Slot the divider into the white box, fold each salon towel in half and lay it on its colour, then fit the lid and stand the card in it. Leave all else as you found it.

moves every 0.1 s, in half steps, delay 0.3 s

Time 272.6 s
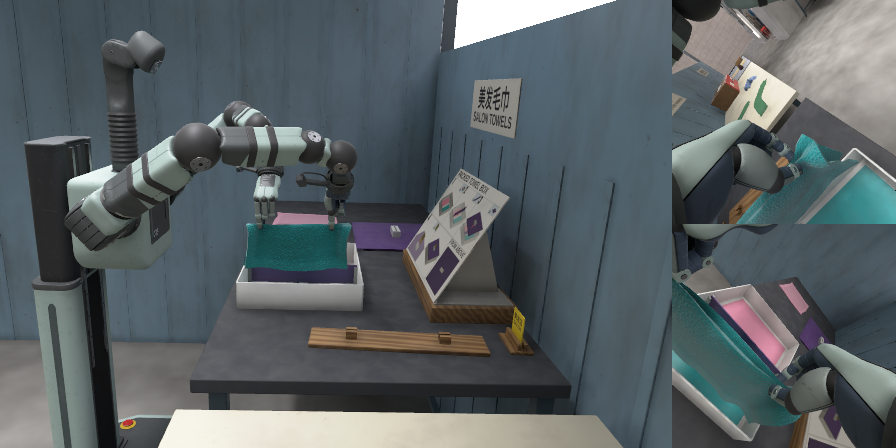C516 R496582544500600500500500600000t513535602i513552604m505538553r491536547e429532496 L454583543500600500501500600000t515470604i516454604m505462553r491464547e426526632

hold
hold
hold
hold
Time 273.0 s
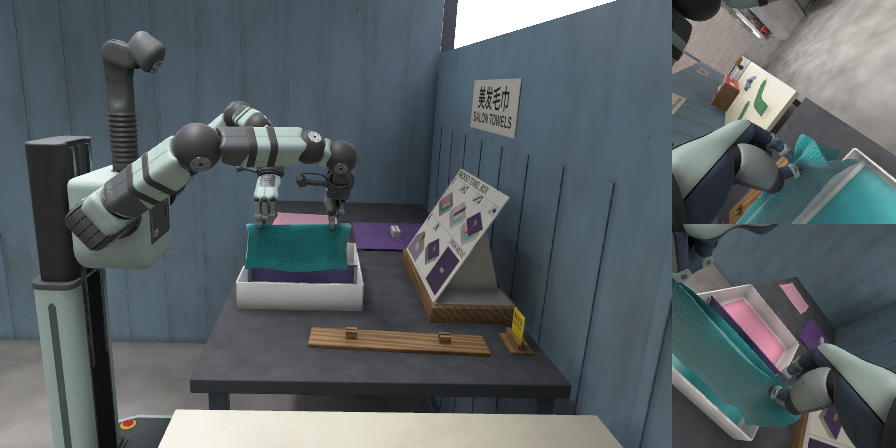C516 R496582544500600500500500600000t513535602i513552604m505538553r491536547e429532496 L454583543500600500501500600000t515470604i516454604m505462553r491464547e426526632

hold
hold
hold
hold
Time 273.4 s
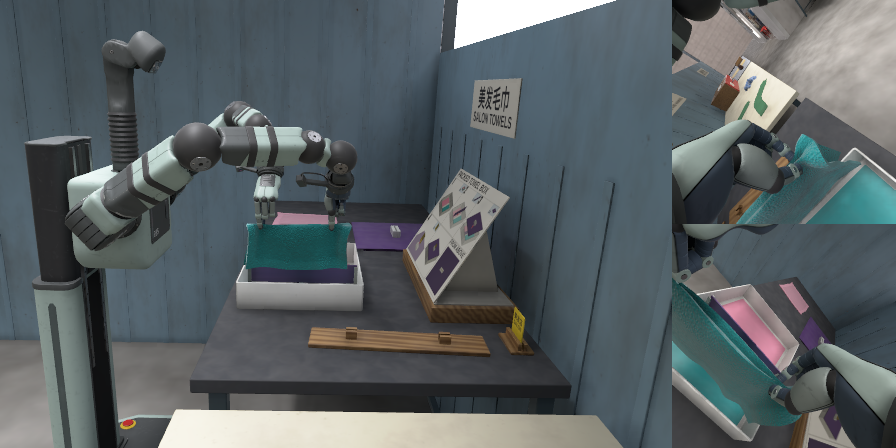C516 R496582544500600500500500600000t513535602i513552604m505538553r491536547e429532496 L454583543500600500501500600000t515470603i516454604m505462553r491464547e426526632

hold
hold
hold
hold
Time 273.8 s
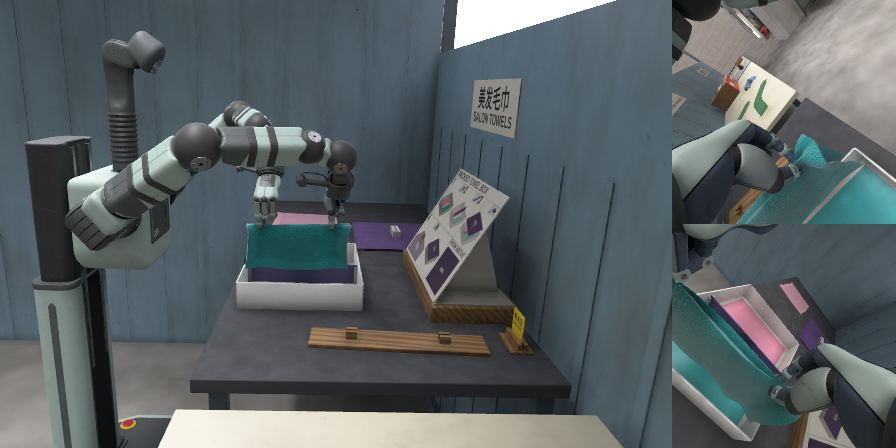C516 R496582544500600500500500600000t513535602i513552604m505538553r491536547e429532496 L454583543500600500501500600000t515470604i516454604m505462553r491464547e426526632

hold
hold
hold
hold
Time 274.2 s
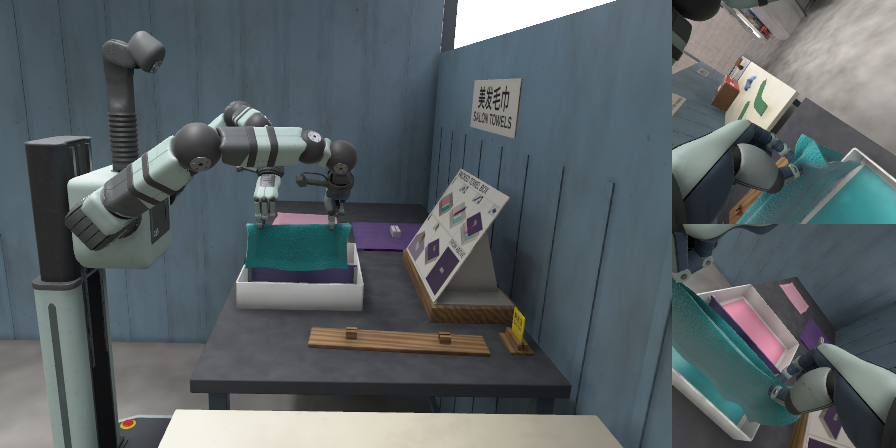C516 R496582544500600500500500600000t513535602i513552604m505538553r491536547e429532496 L454583543500600500501500600000t515470604i516454604m505462553r491464547e426526632

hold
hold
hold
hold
